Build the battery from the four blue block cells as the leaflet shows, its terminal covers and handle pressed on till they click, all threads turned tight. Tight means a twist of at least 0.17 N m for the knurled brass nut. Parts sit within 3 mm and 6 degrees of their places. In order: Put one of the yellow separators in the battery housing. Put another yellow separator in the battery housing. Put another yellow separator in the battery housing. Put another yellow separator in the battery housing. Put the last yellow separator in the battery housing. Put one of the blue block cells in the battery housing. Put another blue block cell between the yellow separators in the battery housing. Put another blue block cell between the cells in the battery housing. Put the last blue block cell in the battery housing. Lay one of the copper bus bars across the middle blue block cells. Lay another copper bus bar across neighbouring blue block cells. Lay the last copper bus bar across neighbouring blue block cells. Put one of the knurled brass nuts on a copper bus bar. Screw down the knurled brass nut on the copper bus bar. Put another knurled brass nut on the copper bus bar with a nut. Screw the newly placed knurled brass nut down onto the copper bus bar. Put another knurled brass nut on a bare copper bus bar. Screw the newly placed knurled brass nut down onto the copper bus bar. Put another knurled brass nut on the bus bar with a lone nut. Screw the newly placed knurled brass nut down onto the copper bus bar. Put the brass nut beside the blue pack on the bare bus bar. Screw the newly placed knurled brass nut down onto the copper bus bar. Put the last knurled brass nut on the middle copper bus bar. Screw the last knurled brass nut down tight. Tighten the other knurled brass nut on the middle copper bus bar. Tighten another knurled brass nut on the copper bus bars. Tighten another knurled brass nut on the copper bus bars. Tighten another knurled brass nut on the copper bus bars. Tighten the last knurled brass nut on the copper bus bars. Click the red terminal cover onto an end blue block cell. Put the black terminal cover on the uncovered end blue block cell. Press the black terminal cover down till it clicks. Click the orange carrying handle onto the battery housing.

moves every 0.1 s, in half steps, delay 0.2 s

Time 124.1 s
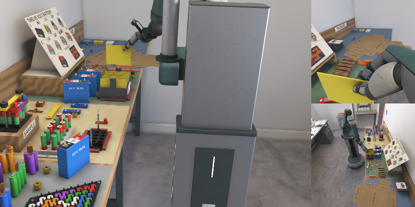C522 R468601677430570511509494599000t514539624i520552626m504552625e525487615

hold
hold
R501516499
R501536499
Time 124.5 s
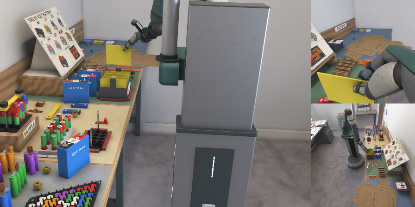C522 R468601677430570511509494599000t514539624i520552626m504552625e525487615

R500552500499500501500
R500558500499502501500
R501552499
R501538499
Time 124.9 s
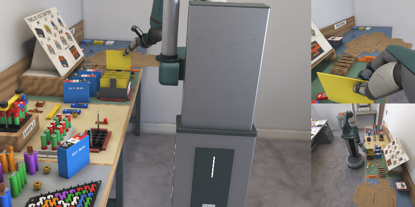C522 R468608677429570511510494599000t514539624i520552626m504552625e522492619

R501520499
hold
hold
hold
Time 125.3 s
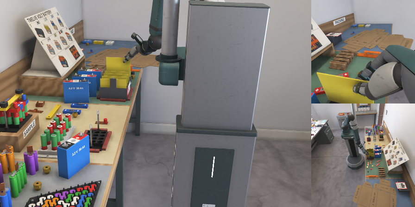C522 R468616677429570511510494599000t514539624i520552626m504552625e519499624

hold
R499502504
R499508507503500500500
R499512504
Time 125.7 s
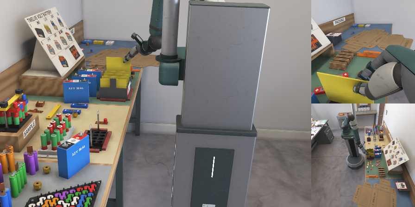C522 R468616677429570511510494599000t514539624i520552626m504552625e519499624

R499512501
R500508500
hold
hold
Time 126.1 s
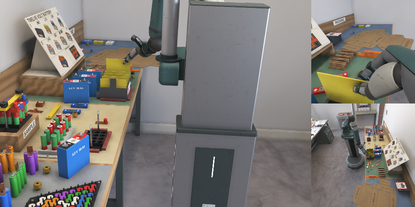C522 R468619678429570512510493599000t514539624i520552626m504552625e518501625

hold
R500520500
R500540500
R501552501
R500550503
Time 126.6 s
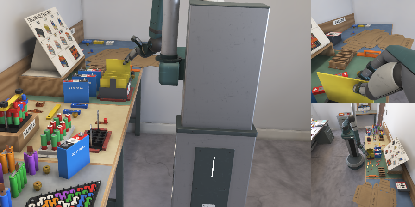C522 R468620678429570512510493599000t514539624i520552626m504552625e517502626

R501540501
R501526501
R500514500
R500504500
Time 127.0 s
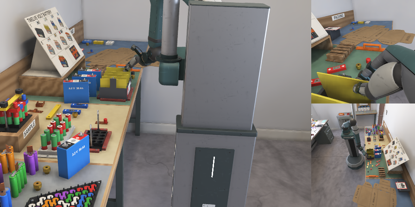C522 R468630678429570512510493599000t514539624i520552626m504552625e514511631

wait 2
Rt501509497i500493497m500497499
Rt499500500i500499500m500499500
Rt500498500i500502500m500502500
Rt500496500i499504500m500504500
Rt500494499i500509499m500508499
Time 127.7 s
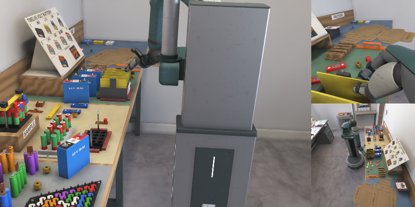C522 R468632678429569512510493599000t515538624i520552626m504553625e513513631

Rt500494500m500507500
Rt500498500i501505500
hold
Rt501501500i501500500
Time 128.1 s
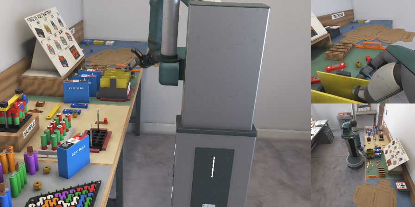C522 R468632678429570512510493599012t514533624i520560625m504559625e513513631

hold
hold
R500484500
R500466500
R500448500
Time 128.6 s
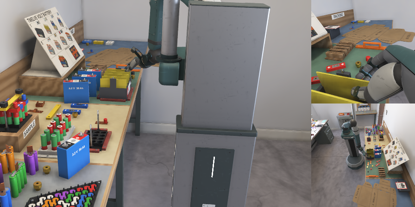C522 R468632678429570512510493599013t515533624i521561625m504561625e513513631

R501442499
R500446500
R500458500
R500476500
